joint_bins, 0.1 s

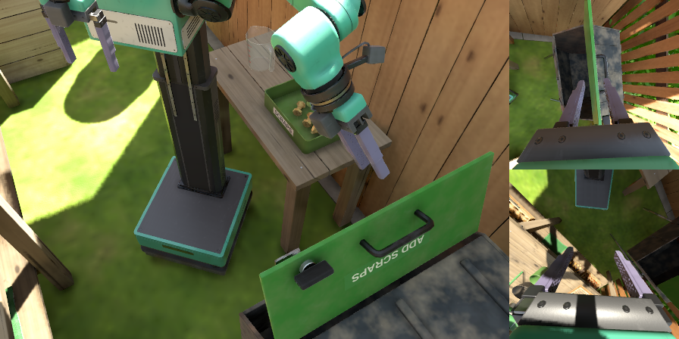R joints 127 17 -81 104 130 -99 94, 328 40 1262, 0 0 -100, 0 100 0, 80. L joints 153 6 125 83 0 46 92, 424 579 1247, 9 57 -82, 62 61 49, 36. Torso joints 856. Camera 849 510 1756, -58 -16 -80, -27 96 0

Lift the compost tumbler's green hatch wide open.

128 128 128 128 128 128 128 255 129 127 128 129 128 128 128 115 128
